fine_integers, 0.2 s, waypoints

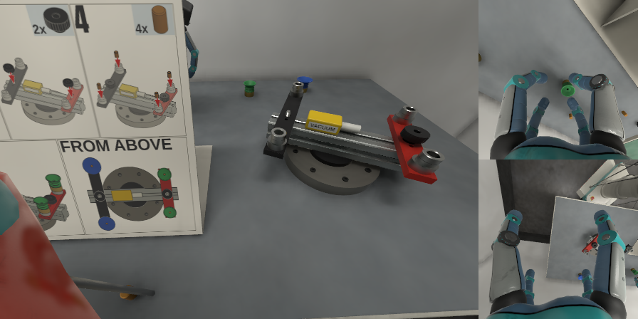R 492 -309 360, 0 0 -100, 0 100 0, 126, tips 0 -73 123, 72 0 123, 0 72 123, -72 0 123. L 399 389 115, 0 0 -100, -83 -55 0, 48, tips 0 30 123, 31 0 123, 0 -31 123, -30 0 123. Base. Head 34 46. Camera 144 45 255, 58 39 -72, 56 -83 0
49181,-30937,35955,4,-31390,-5,12610,0,-7257,12321,7239,0,12327,0,7239,12327,-7240,0,12327,39916,38853,11539,-27652,14841,-62,4762,0,3033,12305,3063,0,12330,0,-3069,12318,-3016,0,12273,0,0,0,5936,7964

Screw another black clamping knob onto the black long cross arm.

49158,-30945,35967,3,-31406,-1,12610,0,-7253,12323,7235,0,12329,0,7235,12329,-7235,0,12329,36891,43276,11105,-28787,12501,-45,4759,0,3043,12304,3074,0,12324,0,-3079,12312,-3027,0,12267,0,1,0,5926,7956
